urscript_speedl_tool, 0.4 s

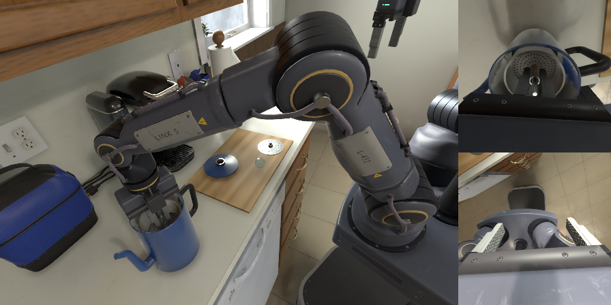R 401 204 663, 0 100 0, 78 0 63, 110. L -202 426 314, 0 100 0, 78 0 63, 15. Base. Camera 549, -7 62 78, 99 11 0

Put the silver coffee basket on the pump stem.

speedl(in_tool([0.000, 0.000, 0.000, 0.00, 0.00, 0.00]), a=5) # right
rq_move(0) # right
speedl(in_tool([-0.001, 0.000, 0.004, 0.00, 0.00, 0.00]), a=5) # left
rq_move(185) # left
set_base([0.000, 0.000, 0.000])
